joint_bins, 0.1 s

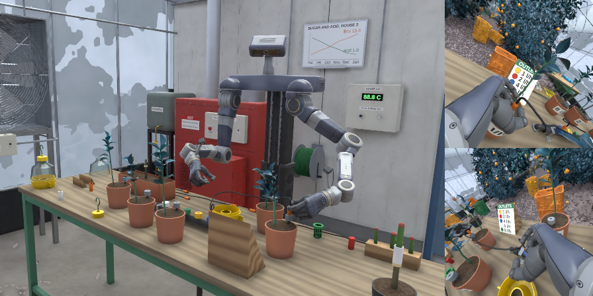R joints -1 14 -5 83 58 -64 2, 495 28 194, -21 81 -54, 97 25 0, 22, tips 16 21 106, 16 73 108, 6 43 74, -10 40 66, -21 39 60. L joints 88 56 -102 54 -22 52 144, 501 402 177, 32 -89 -33, -94 -34 0, 13, tips 17 -27 106, 17 -67 108, 7 -43 74, -10 -41 66, -22 -39 59. Torso joints 762. Base. Camera 1665 1015 624, -77 -61 -18, -63 78 3

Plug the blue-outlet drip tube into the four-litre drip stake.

128 128 128 128 128 128 128 59 128 128 128 128 128 128 128 128 128 128 128 128 128 128 128 128 128 128 128 128 128 128 17 128 126 128 128 130 128 128 128 128 128 128 128 128 128 128 128 128 128 128
